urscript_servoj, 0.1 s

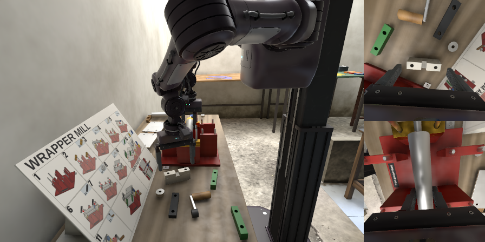R joints 100 20 -118 118 -64 -3 95, 350 -55 118, 0 0 -100, 100 0 0, 35. L joints 90 44 -117 114 -65 -11 90, 386 178 72, 0 0 -100, 92 39 0, 105. Torso joints 747. Base. Camera 306 763 440, 9 -94 -34, -100 -8 -4
servoj([1.7472, 0.3544, -2.0602, 2.0546, -1.1132, -0.0475, 1.6496]) # right
rq_move(173) # right
servoj([1.5715, 0.7701, -2.0446, 1.9888, -1.1351, -0.1929, 1.5767]) # left
rq_move(11) # left
set_torso([0.747])
set_base([0.000, 0.000, 0.0000])

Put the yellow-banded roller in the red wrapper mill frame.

servoj([1.7395, 0.3548, -2.0639, 2.0512, -1.1071, -0.0567, 1.6448]) # right
rq_move(202) # right
set_base([0.000, 0.000, 0.0003])
